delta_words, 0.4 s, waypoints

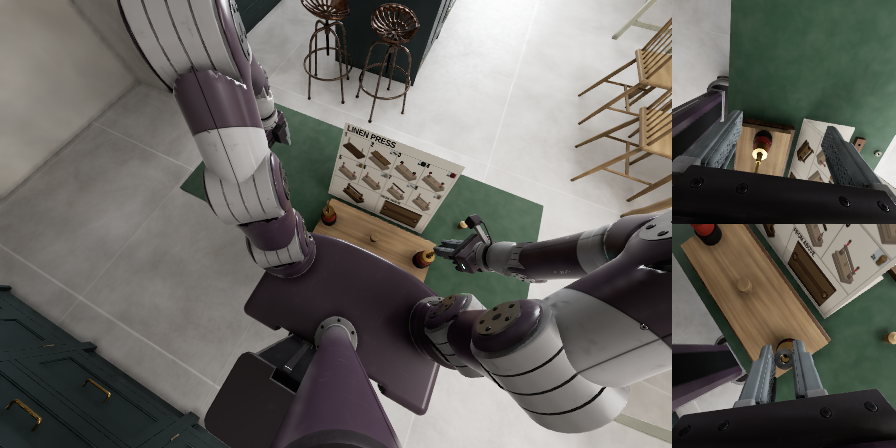R 307 625 168, -29 88 36, 78 0 63, 22. L -177 550 442, 0 100 0, 44 0 90, 92. Base. Camera 859, 0 93 36, 100 0 0

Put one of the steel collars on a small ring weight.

R left 2 down 3 tipaway 0 close 22 L up 1 B500500500
